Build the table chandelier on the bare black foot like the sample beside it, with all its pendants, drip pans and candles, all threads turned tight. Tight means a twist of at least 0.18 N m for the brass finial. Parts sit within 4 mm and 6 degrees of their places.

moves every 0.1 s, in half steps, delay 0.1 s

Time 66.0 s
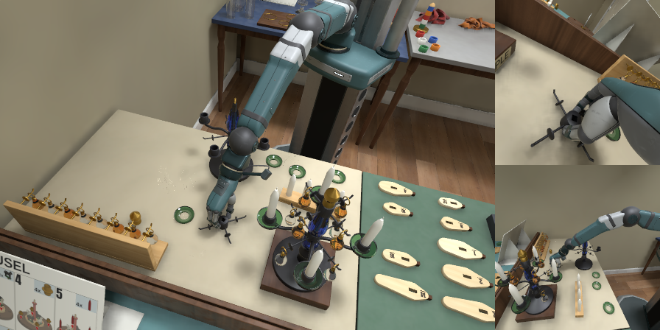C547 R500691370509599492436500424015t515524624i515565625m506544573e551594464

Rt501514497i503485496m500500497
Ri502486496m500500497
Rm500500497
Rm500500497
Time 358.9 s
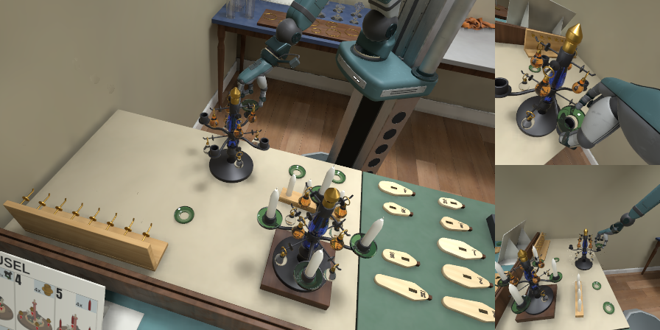C547 R517650452504597478403498475034t515513624i515578625m506545563e592535505

R500522500
R500524500500500500500
R500524500
R500518500
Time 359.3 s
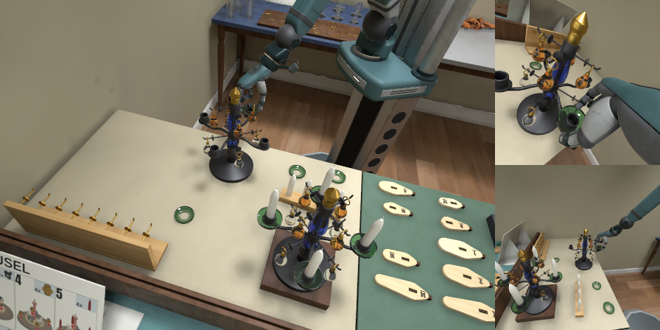C547 R517655452504597478403498475034t515513624i515578625m506545563e589537503

R500508500
hold
R500500500
hold
Rt501512499i502489499
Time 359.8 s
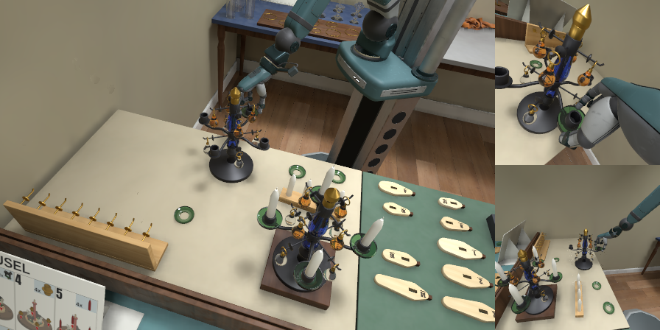C547 R517656452504597478403498475034t515513624i515578625m506545563e589537503

Rt500504500i500496500
Rt500499500i500501500
Rt500497500i499503500
Rt500495500i500505500
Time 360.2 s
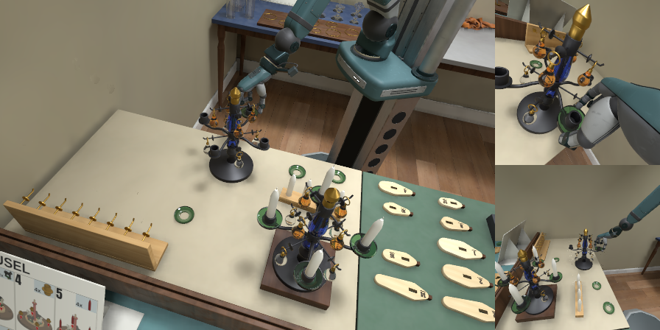C547 R517656452504597478403498475038t515510625i514581626m506545563e589537503

Rt500491500i500510500m500499505
Rt500495500i501507500m500499506
Rm500500507
Rt500501500m500500506
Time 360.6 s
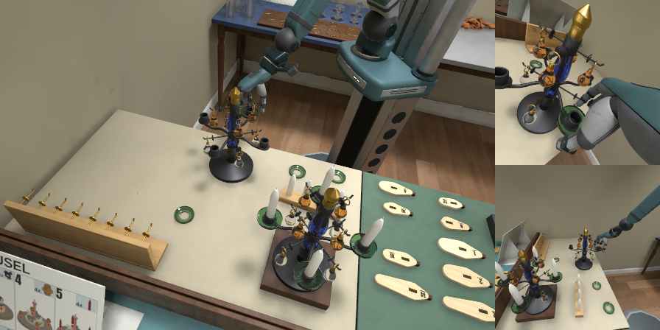C547 R517656452504597478403498475047t515504625i515589626m506544569e589537503

Rm500500505
hold
Rm500500502
hold
R499496502t500498500i500502500
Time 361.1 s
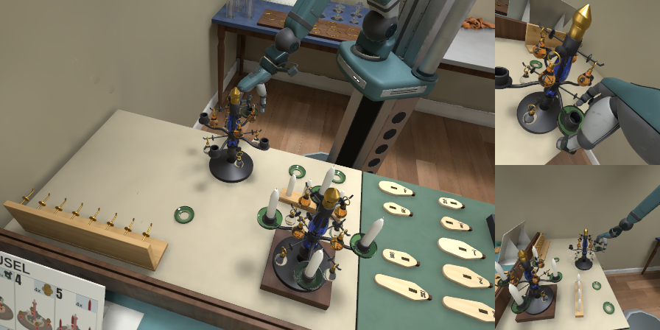C547 R517656452504597478403498475046t515505625i515589626m506544574e589537503

R499470509
R505446512
R536450498498494503500
R570474478497488505500
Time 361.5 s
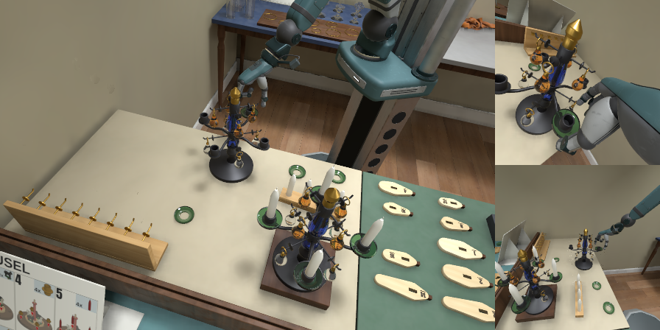C547 R521648452503597477404497473048t515504625i515591626m506544574e595533506

R591500462495482504500
R596518458496480502500
R595536460498480499500
R592548461503480495500
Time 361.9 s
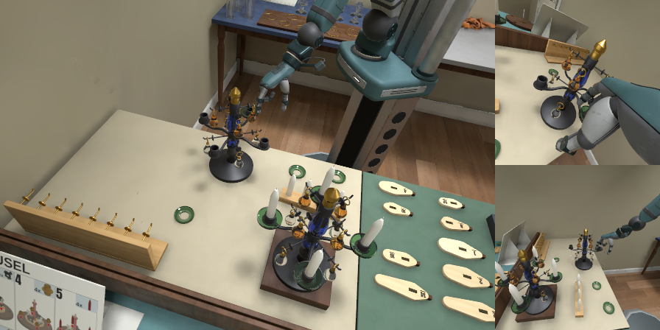C547 R538651445504597476408494462048t515504625i515591626m506544574e601531505

R585558461507480492500
R581566464507480492500
R583566465506478494500
R588560463506476497500
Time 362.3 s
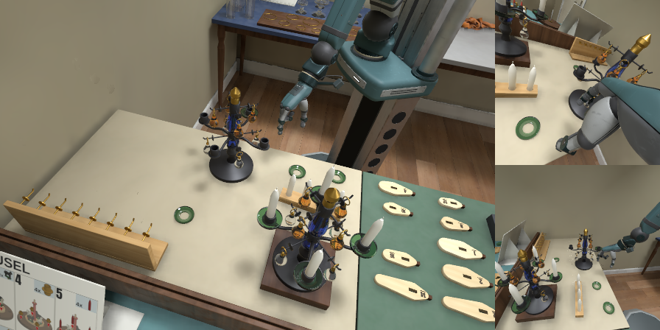C547 R555664438511598482414500448048t515504625i515591626m506544574e599535496

R590554460504472500500
R593550459502472501500
R593548459502472501500
R594546462501470503500
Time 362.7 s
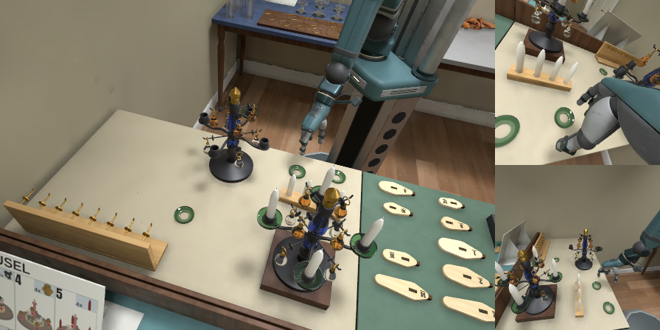C547 R573675431514598487427502432048t515504625i515591626m506544574e601540484

R589544461501472503500
R583538465499474502500
R564528472499480502500
R546520480499486502500
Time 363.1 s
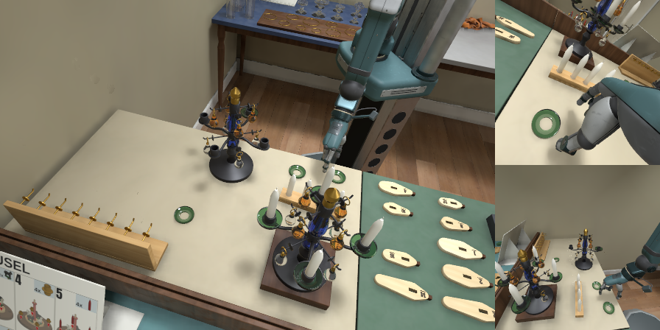C547 R589683424514599490440500420048t515504625i515591626m506544574e605546474

R525510489
R511502497500498500500
R504500500
hold
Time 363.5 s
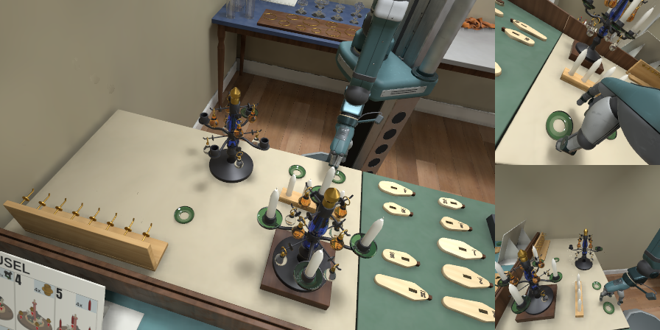C547 R592684423514599491443500418048t515504625i515591626m506544574e606547472

hold
hold
R502514497500500500500
R505530496
R506542494500498500500
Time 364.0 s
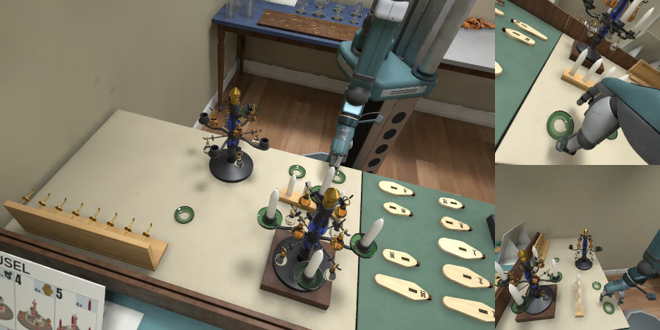C547 R593686422514599491443500418048t515504625i515591626m506544574e605550469

R507542495
R506532497
R503518499
R500508500
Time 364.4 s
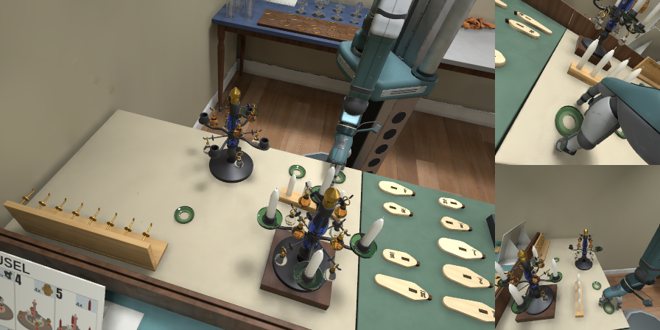C547 R594694421515599491444500417049t515504625i515591626m506544574e604556464

R500502500
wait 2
Rt500504500i500497500
hold
Ri500497500
Rt500504500i500497500
Ri500497500
Rt500504500i500497500
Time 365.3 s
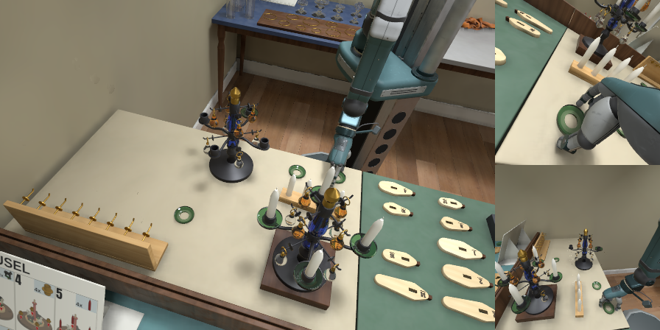C547 R594695421515599491444500417041t515508625i515585626m506544574e604556464

Ri500497500
Rt500504500i500497500
Ri500496500
Rt500504500i500496500
Ri500496500
Rt500504500i500495500
Rt500503500i500497500
Rt501508499i501492499m500500498
Rt501514499i501487498m500500497
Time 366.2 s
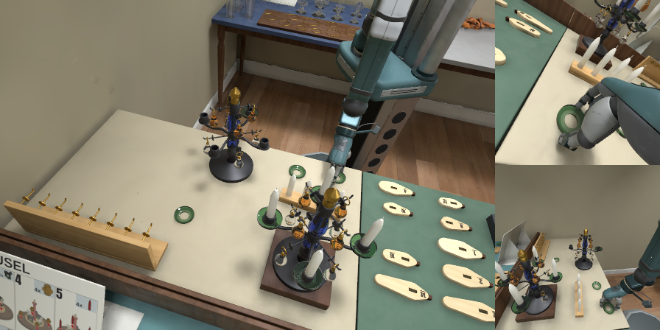C547 R594694421514598491444500417036t515511625i515580626m506544574e604556464

Ri501486498m500500497
Rt501516498i501485498m500500497
Rm500500497
Rm500500497
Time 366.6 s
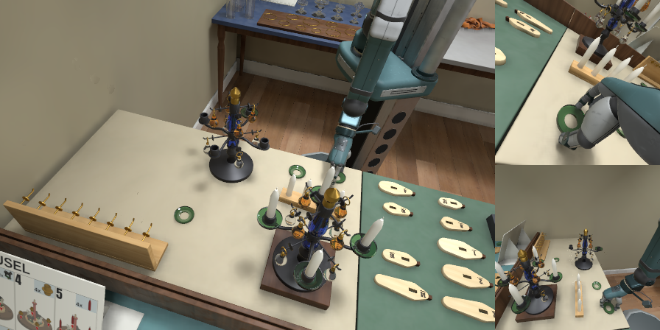C547 R594695421515599491444500417034t515512624i515578625m506544570e604556464

Rm500500497
hold
R500492500m500500497
R500478500499500502500
R485464505494500506500t500516498m500500497
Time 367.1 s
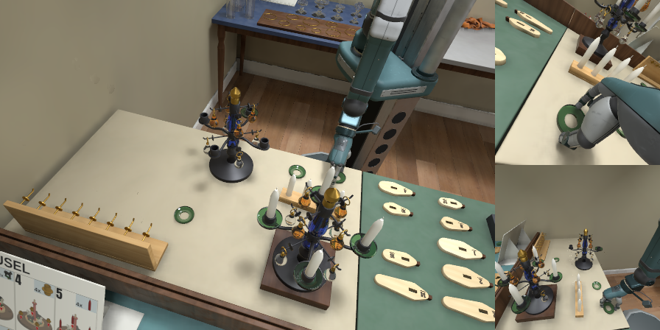C547 R594693421514598491444500417034t515513624i515579626m506544566e605554465

R460454514489500515500
R437448517486502520500
R423442513488508516500m500501499
R415436507494514510500
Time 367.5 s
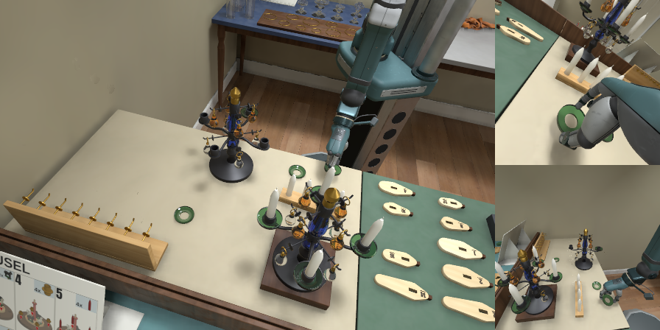C547 R584684423504598483444488418033t515513624i515579626m506544563e601548473

R414430501498518503500
R415424495499520497500
R417422492502522492500
R416422489504522489500
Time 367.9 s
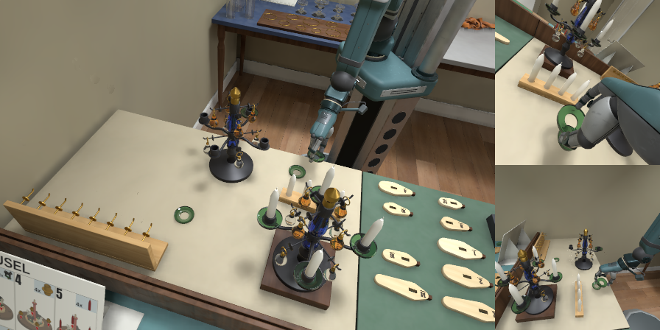C547 R567669423501598481434487426034t515513624i515579626m506545563e601539486

R417422487505522487500
R416426486505522487500
R411430486505522487500
R404444486504520489500
